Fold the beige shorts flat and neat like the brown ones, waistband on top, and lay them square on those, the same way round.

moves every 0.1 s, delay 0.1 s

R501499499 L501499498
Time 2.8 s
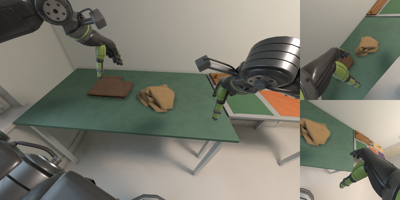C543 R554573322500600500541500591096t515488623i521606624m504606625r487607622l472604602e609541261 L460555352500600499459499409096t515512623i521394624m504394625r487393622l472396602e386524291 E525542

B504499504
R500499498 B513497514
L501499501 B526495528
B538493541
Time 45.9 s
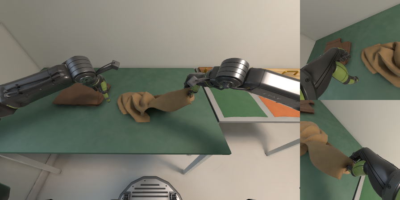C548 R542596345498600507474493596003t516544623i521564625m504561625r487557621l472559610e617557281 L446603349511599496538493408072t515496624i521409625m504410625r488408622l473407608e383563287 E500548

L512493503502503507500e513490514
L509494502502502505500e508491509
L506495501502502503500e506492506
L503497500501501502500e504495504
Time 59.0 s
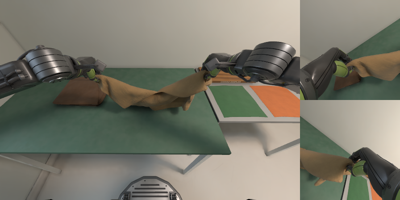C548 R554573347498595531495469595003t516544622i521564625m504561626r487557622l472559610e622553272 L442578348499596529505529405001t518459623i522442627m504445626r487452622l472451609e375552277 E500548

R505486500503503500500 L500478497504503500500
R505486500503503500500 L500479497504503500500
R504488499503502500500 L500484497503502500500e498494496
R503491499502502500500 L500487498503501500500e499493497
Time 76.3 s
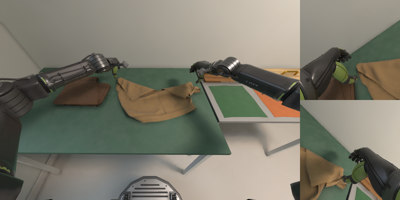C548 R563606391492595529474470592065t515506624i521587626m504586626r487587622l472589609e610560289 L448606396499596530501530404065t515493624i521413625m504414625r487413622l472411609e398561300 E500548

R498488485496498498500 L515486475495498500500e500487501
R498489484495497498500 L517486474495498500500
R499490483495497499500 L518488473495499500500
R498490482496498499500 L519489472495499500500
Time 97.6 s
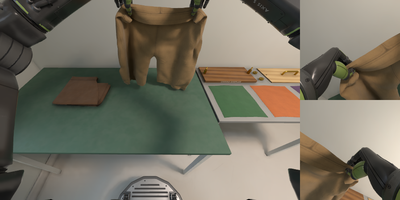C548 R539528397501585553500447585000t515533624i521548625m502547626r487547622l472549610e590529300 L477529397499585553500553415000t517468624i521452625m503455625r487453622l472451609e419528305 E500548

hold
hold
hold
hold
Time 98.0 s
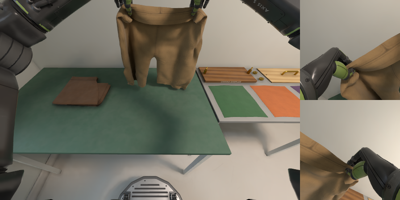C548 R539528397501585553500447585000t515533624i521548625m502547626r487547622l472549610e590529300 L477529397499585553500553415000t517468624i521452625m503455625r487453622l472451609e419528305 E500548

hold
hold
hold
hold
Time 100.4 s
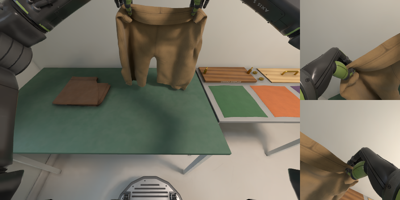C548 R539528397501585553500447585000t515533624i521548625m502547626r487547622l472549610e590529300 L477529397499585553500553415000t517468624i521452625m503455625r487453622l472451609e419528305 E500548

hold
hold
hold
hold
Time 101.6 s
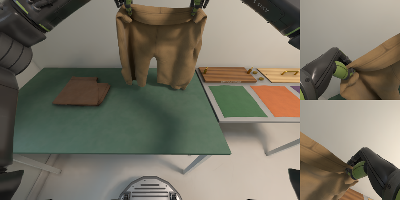C548 R539528397501585553500447585000t515533624i521548625m502547626r487547622l472549610e590529300 L477529397499585553500553415000t517468624i521452625m503455625r487453622l472451609e419528305 E500548

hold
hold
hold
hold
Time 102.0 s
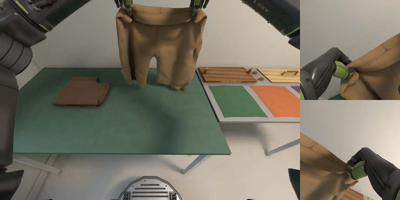C548 R539528397501585553500447585000t515533624i521548625m502547626r487547622l472549610e590529300 L477529397499585553500553415000t517468624i521452625m503455625r487453622l472451609e419528305 E500548

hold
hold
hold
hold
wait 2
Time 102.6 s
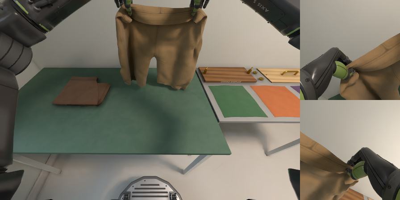C548 R539528397501585553500447585000t515533624i521548625m502547626r487547622l472549610e590529300 L477529397499585553500553415000t517468624i521452625m503455625r487453622l472451609e419528305 E500548

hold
R500497506501500500500 L499497506501500500500
R500495515502500500500 L499496515502500500500
R499494524504500500500 L499495524504500500500e515500504
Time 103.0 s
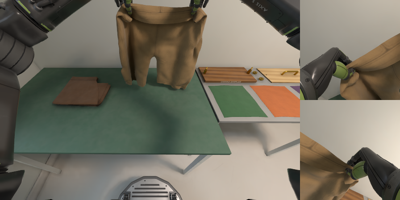C548 R540528399501584554500446584000t515533624i521548625m502547626r487547622l472549610e589529300 L476528399499584554500554416000t517468624i521452625m503455625r487453622l472451609e420528306 E500548

R500494529505500500500 L498495529505500500500e519500505
R500495529506500500500 L498494529506501500500
R500495527507500500500 L499496527507500500500
R500496521507500500500 L499496522507500500500
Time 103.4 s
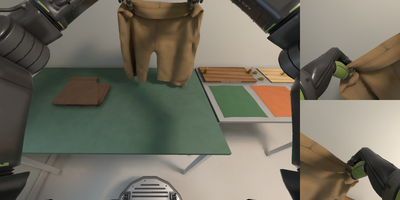C548 R539526412500580559500441580000t515533623i521548625m502547626r487547622l472549610e581530304 L476527412500580559499559420000t517468624i521452625m503454625r487453622l472451609e427528308 E500548

R500497514507500500500 L499498515506500500500
R500500506 L498500506505500499500
R500503499502500500500 L499503499
R500509492500500500500 L498509492500500500500
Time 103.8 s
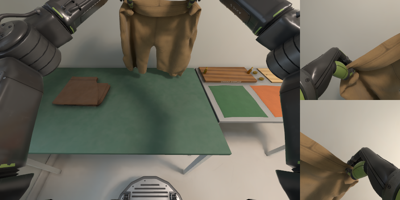C549 R539526418500576565500435576000t515533623i521549625m502547626r487547622l472549610e577531306 L476527418500576565500565424000t517468624i521452625m503454625r487453622l472451609e432531309 E500548

R500517487498500500500 L499517487497500500500
R500524483496500500500 L499523483496500500500
R500528480496500500500 L499527480496500500500e481510499
R500527479496500500500 L499527479496500500500e482508498
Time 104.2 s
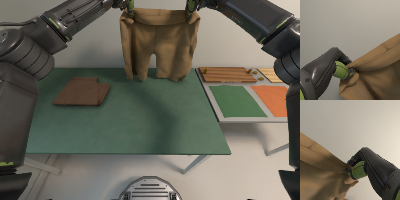C548 R540535413500578562500438578000t515533623i521548625m502547626r487547622l472549610e583535305 L476536413500578562500562422000t517468624i521452625m503454625r487453622l472451609e426534309 E500548

R500525479496500500500 L499526479496500500500e484509498
R500522480496500500500 L499522480496500500500e487508498
R499520480496500500500 L499520480496500500500
R499518480496500499500 L499518480496500500500
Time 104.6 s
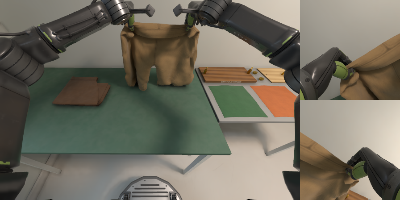C548 R540546404500582558500442582000t515533623i521548625m502547626r487547622l472549610e591539302 L476547404500582558500558418000t517468624i521452625m503454625r487453622l472451609e417538308 E500548

R499517479496500499500 L499518479495500500500
R500516478495500500500 L500517479495500500500
R500516478495500500500 L500516478496500500500
R500516477496500500500e510501493 L500516477496500500500
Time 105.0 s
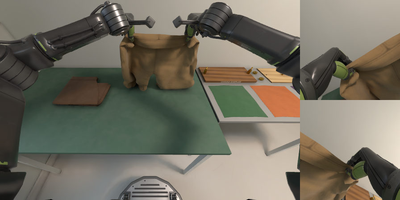C548 R540554395500585553500447585000t515533623i521548625m502547626r487547622l472549610e596542299 L476556395500585553500553415000t517468624i521452625m503455625r487453622l472451609e412541307 E500548

R500516477496500500500 L499515477496500500500
R499515477496500500500 L499516477495500500500e491501496
R499516477495500500500 L499516477495500500500
R500516477495500500500 L499515478496500500500
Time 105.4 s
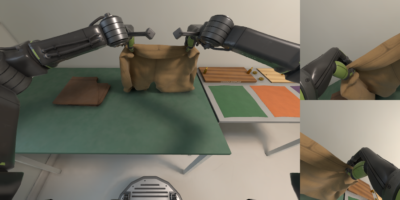C548 R540562385500588547500453588000t515533624i521548625m502547626r487547622l472549610e601543296 L476564385500588547500547412000t517468624i521452625m503455625r487453622l472451609e408543305 E500548

R500516477496500500500 L499517478496500501500
R500516478496500500500 L500517478496500500500
R499516479496500500500 L500516478496500500500
R499517479496500500500 L499517479495500500500
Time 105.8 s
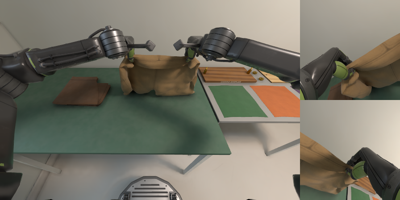C548 R540570376500591542500458591000t515533624i521548625m502547626r487547622l472549610e605545293 L476571376500591542500542409000t517468624i521452625m503455625r487453622l472451609e404545304 E500548

R500517478495500500500 L499518479495500500500
R500517479495500500500 L499518480495500500500
R500518479496500499500 L499518480495500500500e496504498
R499518480496500500500 L500518480496500500500e496503498
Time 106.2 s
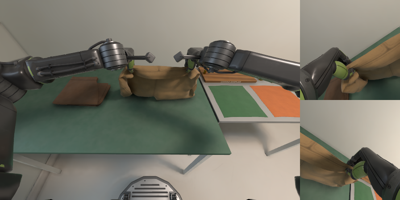C548 R540578367500593536500464593000t515533624i521548625m502547625r487547622l472549610e608548291 L476580367500594535500535406000t517468624i521452625m503455625r487453622l472451609e402548303 E500548

R499518480495500500500 L500518479496500500500
R500518479495500500500 L499518479495500500500
R500518479495500500500 L499519480495500500500
R500518480495500500500 L499519481495500501500
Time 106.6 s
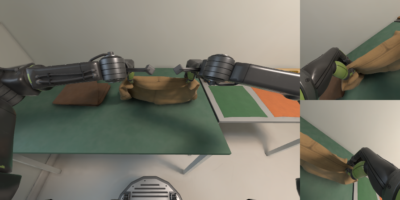C548 R540587358500596529500471596000t515533624i521548625m502547625r487547622l472549610e610550289 L476588358500596529500529404000t517469624i521452625m503455624r487453622l472451609e400551302 E500548

R499519481496500500500 L500519481496500500500
R499520481496500500500 L500519481496500500500
R500519481495500500500 L500519481495500500500
R500519481495500499500 L500520481495501500500e499506499
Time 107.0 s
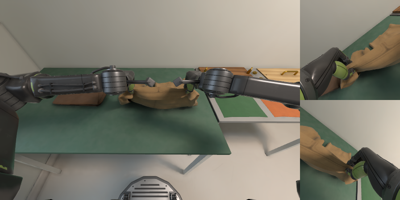C548 R540596349500597523500477597000t515533624i521548625m502547625r487547622l472549610e612553287 L476597349500597523500523403000t517469624i521452625m503455624r487453622l472451609e399555302 E500548

R500520482496500500500 L499520482496500500500
R499520482496499500500 L499520483496500500500
R499520482496500500500 L499521483496500500500
R500521483496500500500e501504498 L499522483496500500500
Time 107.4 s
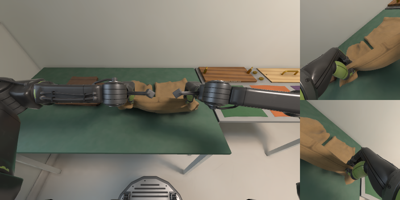C548 R540605342500599517500483599000t515533624i521548625m502547625r487547622l472549610e613556285 L476606342500599517500517401000t517469624i521452625m503455624r487453622l472451609e399558301 E500548

R500522483496500500500e501504498 L500522483495500500500
R500520483496500500500e500508498 L500521483496500500500
R500521483496500500500 L499521483496500500500
R500521482496500500500 L499521482496500500500
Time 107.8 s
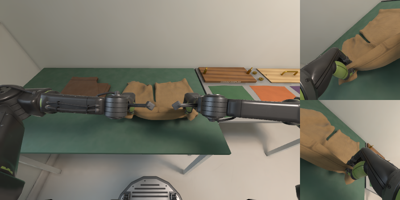C548 R540616334500599511500489599000t515533624i521548625m502547625r487547622l472549610e614560284 L476617334500599510500510401000t517469624i521452625m503455624r487453622l472451609e399564301 E500548

R499521482496500500500 L499521482496500500500
R499520482496500500500 L500521482496500500500
R500520482496500499500 L500520483496500500500
R500519483497500500500 L499519483497500500500e502508499
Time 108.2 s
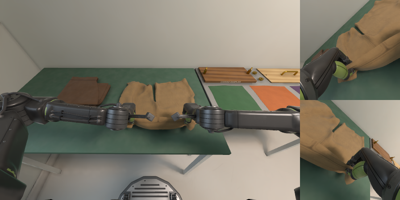C548 R540625326500600505500495600000t515533624i521548625m502546625r487547622l472549610e614565283 L476627326500600504500504400000t517469624i521452625m503455624r487453622l472451609e399570300 E500548

R500516485497500500500 L499516485497500500500e501507499
R500512488497500500500 L500512488
R499508492 L500508491498500500500
R499504495 L499504495
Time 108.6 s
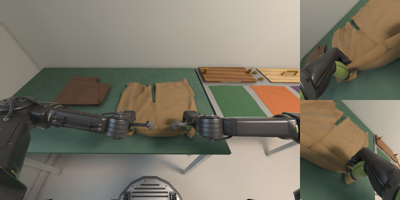C548 R540632321500600500500500600000t515533624i521548625m502546625r487547622l472549610e614568282 L476633320500600501500501400000t517469624i521452625m503455624r487453622l472451609e399574299 E500548

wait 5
L500499500
R500499500
hold
hold
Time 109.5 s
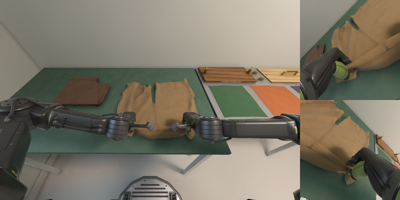C548 R540633320500600500500500600000t515533624i521548625m502546625r487547622l472549610e614569282 L476634320500600500500500400000t517469624i521452625m503455624r487453622l472451609e399574299 E500548

hold
R500500499 L499500499
R500502498 L499502499
R500504498 L499504499
R500505498 L499505499
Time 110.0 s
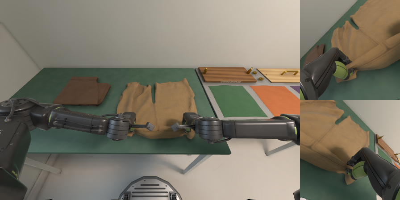C548 R540634320500600500500500600000t515533624i521548625m502546625r487547622l472549610e615569282 L476635320500600500500500400000t517469624i521452625m503455624r487453622l472451609e399575299 E500548

R500505498 L500505499
R500504498 L500504498
R500503499499499500500 L499503498
hold
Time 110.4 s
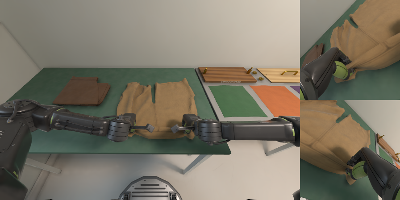C548 R540636320500600500500500600000t515533624i521548625m502547625r487547622l472549610e614570282 L476637320500600500500500400000t517469624i521452625m503455624r487453622l472451609e399576299 E500548

R500499499500500500500 L500499499
hold
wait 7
Rt503523491i498490495m502498497r500505501l499504501 Lt501478492i499510495m502501498r500495501l498495501
Rt501502499i500515503m500515502r498521502l497518502 Lt499499499i501487502m500483502r498479503l496480503
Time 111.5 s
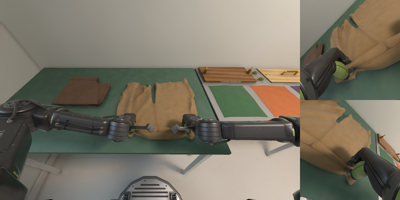C548 R540636320500600500500500600000t515533624i521548625m502547625r487547622l472549610e615570282 L476637320500600500500500400000t517469624i521452625m503455624r487453622l472451609e399576299 E500548

Rt501482501i501527502m500534502r500528501l499532501 Lt498519501i500471502m499463503r499465501l498468502
R500499500t500474501i502531500m501533501r501526499l502529499 Lt498526501i499467501m500463501r500468499l502470499
Rt500476501i501525498m502522498r502514498l502516498 Lt499524501i499478499m501477498r502483498l503482497
Rt500490500i500516497m502514497r501509498l502508498 Lt500511500i499485498m502487497r502493498l503491497
